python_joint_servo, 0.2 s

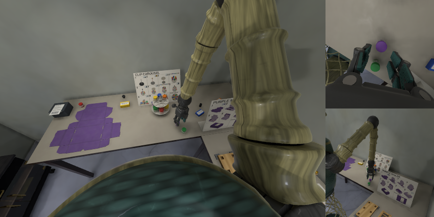R joints 130 7 2 125 -51 -7 25, 568 -238 80, 0 0 -100, 37 -93 -1, 54. Torso joints 716. Base. Camera 126 -16 781, 64 -13 -76, -19 -98 0
arm.servo_j([2.261, 0.117, 0.034, 2.183, -0.884, -0.126, 0.432])
arm.gripper.move(0.054)
torso.move(0.716)
base.move(0.000, 0.000, 0.000)

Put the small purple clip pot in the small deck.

arm.servo_j([2.263, 0.119, 0.036, 2.183, -0.890, -0.129, 0.436])
